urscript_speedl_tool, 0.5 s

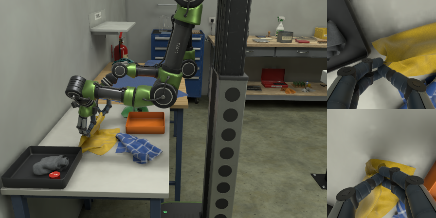R -310 583 1425, -14 99 0, 90 12 43, 0, tips 0 -5 145, 12 4 146, -12 5 147. L -328 585 1187, -12 99 1, 48 5 87, 0, tips 0 2 143, 12 -6 146, -12 -3 146. Base. Camera 686, 0 37 93, 100 -1 0

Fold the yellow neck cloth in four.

speedl(in_tool([-0.031, 0.055, 0.011, -0.09, -0.04, 0.03]), a=5) # right
rq_move(254) # right
set_thumb([0.000, 0.000, 0.000]) # right
set_index([0.000, 0.000, 0.000]) # right
set_middle([0.000, 0.000, 0.000]) # right
speedl(in_tool([-0.044, 0.024, 0.017, -0.04, -0.06, 0.06]), a=5) # left
rq_move(255) # left
set_thumb([0.000, 0.000, 0.000]) # left
set_index([0.000, 0.000, 0.000]) # left
set_middle([0.000, 0.000, 0.000]) # left
set_base([0.000, 0.000, 0.000])
